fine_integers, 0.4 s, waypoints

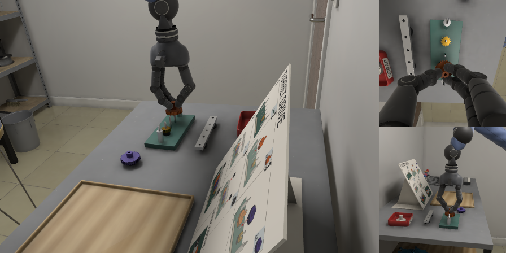R 753 45 906, 0 -1 -100, -93 36 0, 0, tips 0 -12 176, 15 11 177, -15 11 178. Base. Camera 796 -805 1282, -1 88 -48, 100 -4 -8
75295,4506,90617,17689,-25917,133,33,0,-1154,17563,1517,1132,17735,-1517,1127,17759,0,0,0

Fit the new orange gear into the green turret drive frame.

75359,4541,87786,17693,-25928,133,0,0,-322,17194,1517,532,17520,-1517,558,17516,4,-2,4
